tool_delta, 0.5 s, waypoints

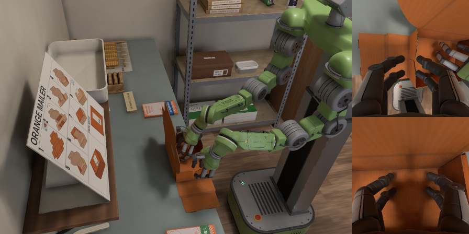R 41 1081 995, -52 85 -10, -21 -1 98, 69, tips 19 -43 147, 18 42 147, -18 43 146, -18 -41 146. L 128 1013 827, -33 92 20, -22 -28 94, 24, tips 19 20 147, 18 -20 147, -18 -20 146, -18 20 147. Base. Camera 1889, 2 66 75, 100 -3 0

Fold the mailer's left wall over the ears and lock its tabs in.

R494502510497501499501t500500500i500500500m500500500r500493502 L467414490444511480501t499500500i500500500m500499500r500500500 B500500500
